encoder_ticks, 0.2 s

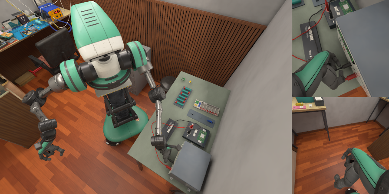R joints -20 64 36 133 43 -102 127, 401 -445 134, 46 17 -87, -13 -96 -26, 37, tips 15 11 114, 15 83 114, 6 44 74, -10 40 66, -22 39 59. L joints 63 7 -40 62 19 -99 163, 670 124 35, 59 -24 -77, 44 -69 57, 4, tips 17 -33 107, 18 -60 107, 6 -43 74, -10 -41 66, -22 -39 59. Torso joints 223. Base. Camera 757 -49 945, -51 23 -83, 43 90 -2
1816,2772,2457,3566,2542,887,3494,37,15,11,114,15,83,114,6,44,74,-10,40,66,-22,39,59,2761,2131,1598,2751,2259,919,3898,4,17,-33,107,18,-60,107,6,-43,74,-10,-41,66,-22,-39,59,223,0,0,2048

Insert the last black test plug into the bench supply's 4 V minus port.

1816,2772,2458,3566,2542,887,3494,37,15,11,113,15,83,114,6,44,75,-10,40,65,-21,40,59,2761,2131,1598,2752,2260,919,3898,5,17,-32,107,18,-61,107,6,-43,75,-11,-40,66,-21,-39,59,223,0,0,2048
